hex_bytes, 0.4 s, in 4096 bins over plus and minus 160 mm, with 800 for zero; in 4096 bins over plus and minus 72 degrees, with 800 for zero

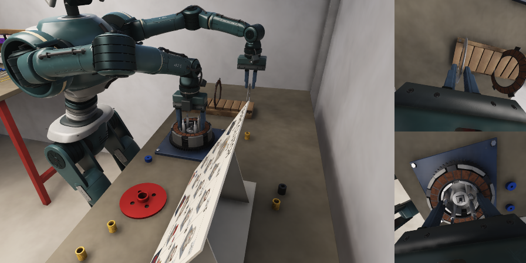R -35 455 793, 0 100 -1, 96 0 -29, 74. L 212 398 1020, 0 100 0, -96 0 29, 17. Base. Camera 531, -2 52 85, 100 3 0

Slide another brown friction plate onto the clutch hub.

7FA80A7F88008008006B67FE80180A800800800FF1800800800
